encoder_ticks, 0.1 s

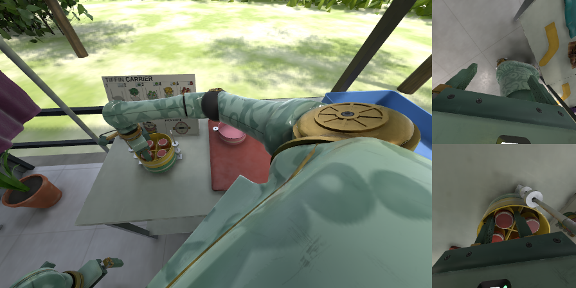R joints 73 22 -76 75 103 -108 4, 542 -125 898, 0 0 -100, 99 -15 0, 43. L joints 2 5 -8 112 56 -136 61, 343 218 769, 0 0 -100, 0 -100 0, 110. Torso joints 354. Base. Head -50 52. Camera 110 -58 1384, 40 -47 -78, -76 -65 0
2877,2294,1186,2896,3216,817,2092,43,2067,2106,1953,3325,2683,497,2746,110,354,0,0,2048,1483,2634

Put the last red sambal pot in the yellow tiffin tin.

2872,2294,1186,2893,3208,825,2086,40,2067,2106,1953,3325,2683,497,2746,110,354,0,0,2048,1483,2634
